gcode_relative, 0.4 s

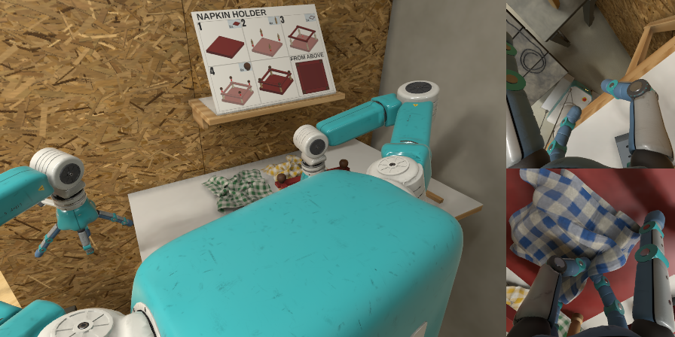R 288 -330 67, -4 -17 -98, 24 95 -18, 0, tips 0 -9 121, 81 0 120, 0 3 121, -60 0 123. L 484 230 115, 16 -2 -99, 98 -10 16, 39, tips 0 26 123, 96 0 108, 0 -26 123, -96 0 109. Base. Camera -207 231 603, 72 -50 -49, -59 -81 -4

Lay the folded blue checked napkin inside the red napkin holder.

T1 G91 G1 X0.0 Y0.0 Z0.0 A0.0 B0.0 C0.0 S27.5
T1 M100 (thumb) 0.0 -22.0 9.0
T1 M100 (middle) 0.0 37.7 20.8
T2 G91 G1 X0.0 Y0.0 Z0.0 A0.0 B0.0 C0.0 S39.2
